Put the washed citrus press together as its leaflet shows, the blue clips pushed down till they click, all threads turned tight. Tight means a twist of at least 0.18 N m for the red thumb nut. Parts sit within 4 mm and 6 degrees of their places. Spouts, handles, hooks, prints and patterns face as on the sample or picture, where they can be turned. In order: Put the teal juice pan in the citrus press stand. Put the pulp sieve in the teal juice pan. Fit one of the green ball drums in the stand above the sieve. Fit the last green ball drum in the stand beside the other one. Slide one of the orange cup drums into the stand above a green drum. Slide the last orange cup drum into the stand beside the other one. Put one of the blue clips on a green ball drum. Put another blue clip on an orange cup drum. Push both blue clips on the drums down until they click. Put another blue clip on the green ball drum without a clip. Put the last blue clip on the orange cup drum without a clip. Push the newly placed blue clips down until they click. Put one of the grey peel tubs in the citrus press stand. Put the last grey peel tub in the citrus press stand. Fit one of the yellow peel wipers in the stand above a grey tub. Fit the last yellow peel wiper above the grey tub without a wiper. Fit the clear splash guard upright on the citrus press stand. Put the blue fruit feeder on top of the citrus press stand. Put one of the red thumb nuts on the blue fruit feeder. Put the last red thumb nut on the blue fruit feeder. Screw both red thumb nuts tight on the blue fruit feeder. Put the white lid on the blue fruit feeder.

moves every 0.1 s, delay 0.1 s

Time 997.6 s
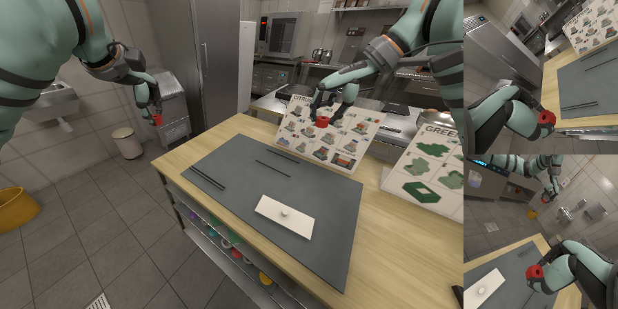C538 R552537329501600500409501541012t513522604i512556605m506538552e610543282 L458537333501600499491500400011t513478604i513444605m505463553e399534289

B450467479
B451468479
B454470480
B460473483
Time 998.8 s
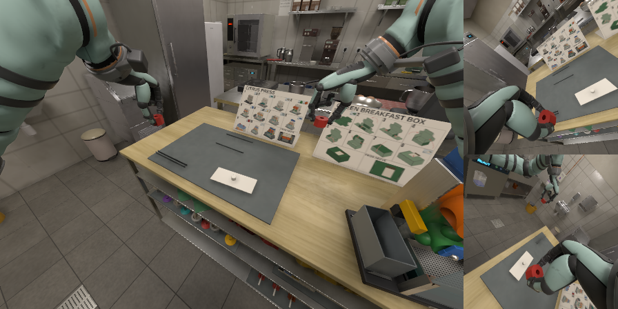C538 R552537330501600499409501541012t513522604i512556605m506538552e612543283 L458538334501600499491499400011t513478604i513444605m505463553e401535289

B484444479
B483441477
B483442477
B484446478
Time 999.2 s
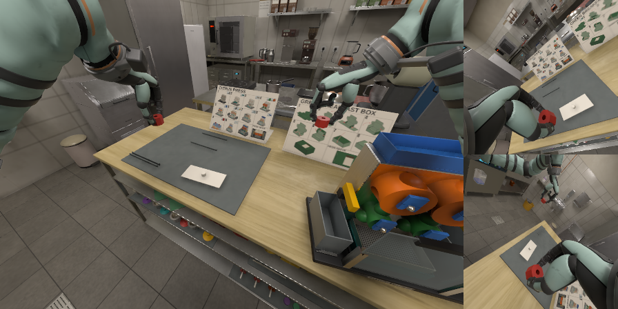C538 R552537331500600500409500541012t513522604i512556605m506538552e607544286 L457536334500600500491500400011t513478604i513444605m505463553e396535292

B486452481
B489460484
B492470488
B495483493
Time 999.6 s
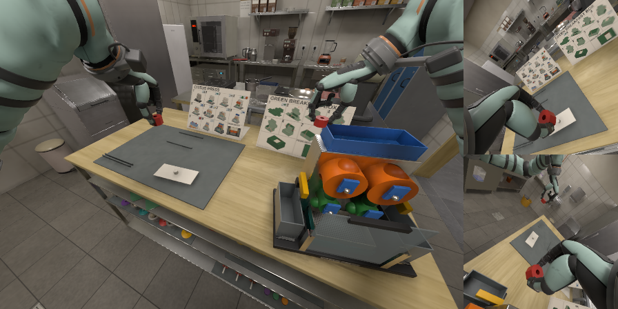C538 R551537331500600500409500541012t513522604i512556605m506538552e606544286 L457536334500600500491500400011t513478604i513444605m505463553e395535292

B498492497
B499490496
B498478492
B496465487
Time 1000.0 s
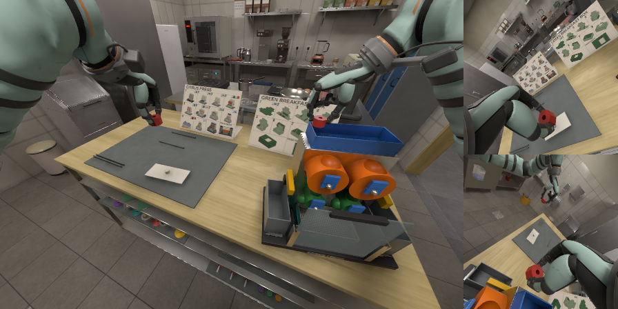C538 R551536331501600500409501541012t513522604i512556605m506538552e609544286 L457537334501600500491500400011t513478604i513444605m505463553e398536291

B494454483
B493445480
B492440478
B492439477
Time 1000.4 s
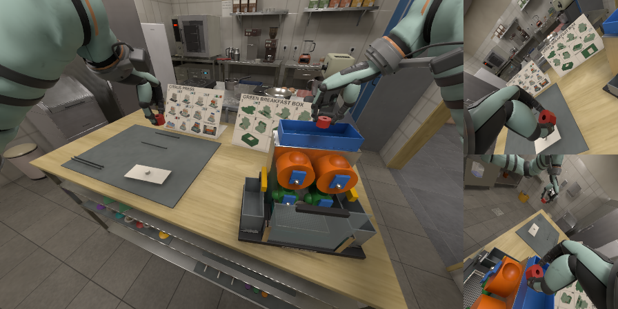C538 R553537330500600500409500541012t513522604i512556605m506538552e609544284 L458536334500600500491500400011t513478604i513444605m505463553e398534291

R494498499 B492441477
B493446479
B494454482
B495464486
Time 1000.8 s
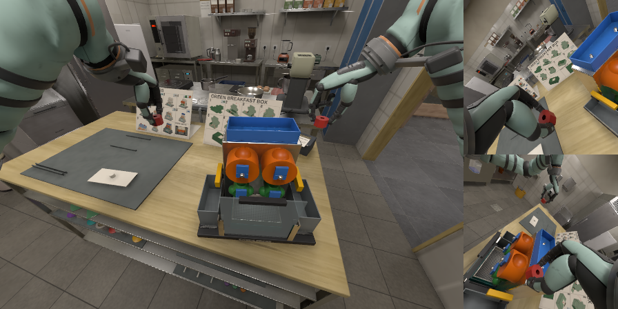C538 R552537330500600500409500541012t513522604i512556605m506538552e607544285 L457536334500600500491500400011t513478604i513444605m505463553e396535291

B497475491
B499488496
hold
hold
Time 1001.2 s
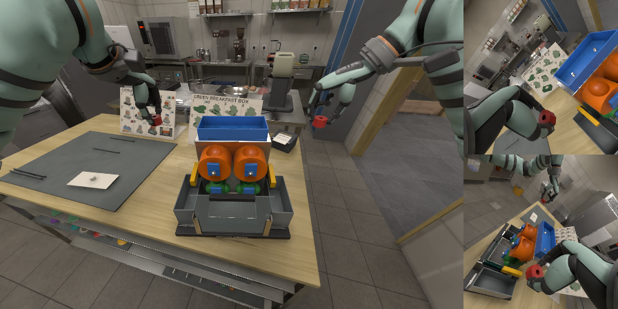C538 R551537331500600500409500541012t513522604i512556605m506538552e605544286 L456536334499600500491500400011t513478604i513444605m505463553e394536292

hold
hold
hold
hold
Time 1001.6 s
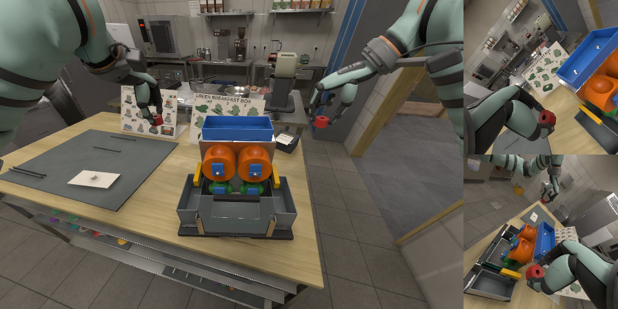C538 R552537330500600500409500541012t513522604i512556605m506538552e609544285 L457537334500600500491500400011t513478604i513444605m505463553e398535291

hold
hold
R491498500500496500500 L504499500500496500500
R485498500500491500500 L512498500500491500500
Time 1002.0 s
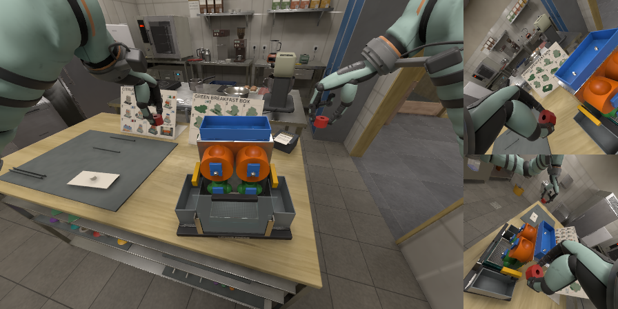C538 R552537331500600500409500541012t513522604i512556605m506538552e608544285 L457537334500600500491500400011t513478604i513444605m505463553e397535291

R480499501501487500500 L520498500501486500500
R474499502501483500500 L525499501501483500500
R471499503501481500500 L527498501501482501500
R470498503501481501500 L526498501501482501500
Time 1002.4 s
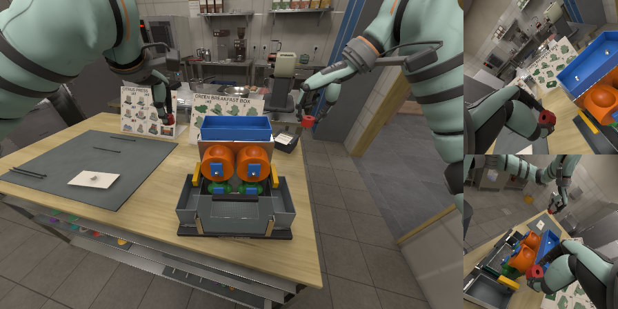C538 R543537332500600501403500523012t513522604i512556605m506538552e601543291 L465537335500600500511500401011t513478604i513444605m505463553e403526293

R471498503501482501500 L526499501501481500500e530468501
R470499504500482500500 L527499503500482500500e534466498
R470501513500484500500 L528501512500484500500e539474501
R471505526501488501500 L528505524501487500500e542490508
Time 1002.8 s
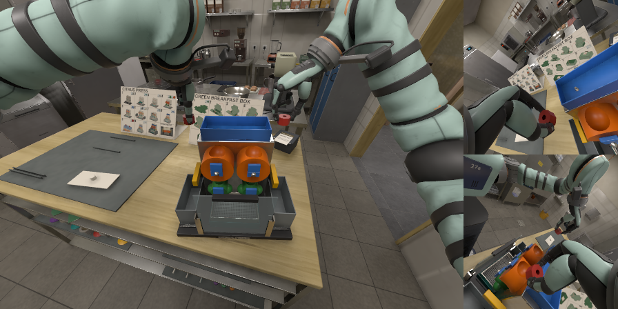C538 R530537334500600501400500494012t513522604i512556605m506538552e588541297 L477537336498600500538501408011t513478604i513444605m505463553e417511293

R475509538501493501500 L525509536501493500500e539510516
R481513542501498500500 L521513541e535524520
R488516532 L513517532e522525516
R494516518 L506518518e510523512
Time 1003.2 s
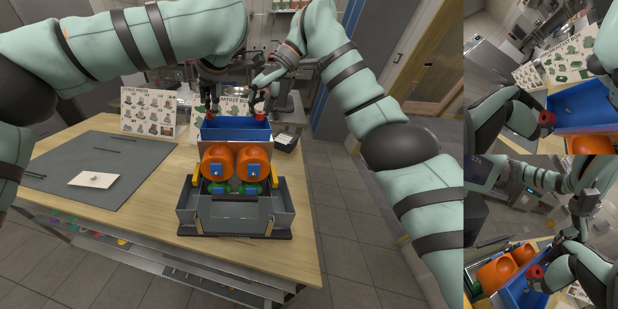C538 R519541349498600500402499481012t513522604i512556605m506538552e568537302 L488541351497600500550501413011t513478604i513444605m505463553e435511298

R499508506 L502510506t501490498i501512497m500499499e503515507
hold
R501498498 L500498498
hold
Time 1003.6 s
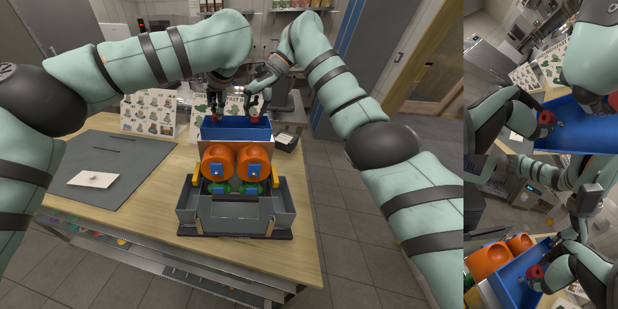C538 R518545354499600501402499482012t513522604i512556605m506538552e563537302 L490546356498600500549501413012t512478604i512445605m505462553e437516300

hold
hold
hold
hold
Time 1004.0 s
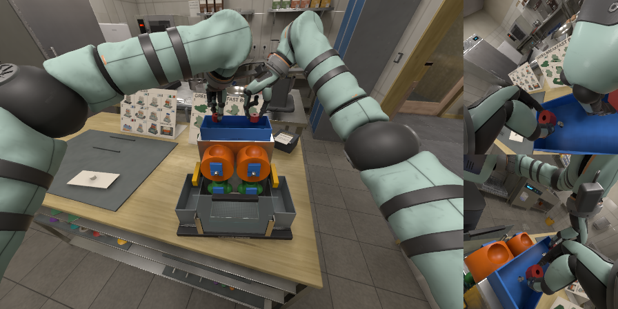C538 R518546355499600501402499482012t513522604i512556605m506538552e563537302 L490546356498600500549501413012t512479604i512445605m505462552e437517301

hold
hold
R500499497
R500499496 L500499498
R501499497
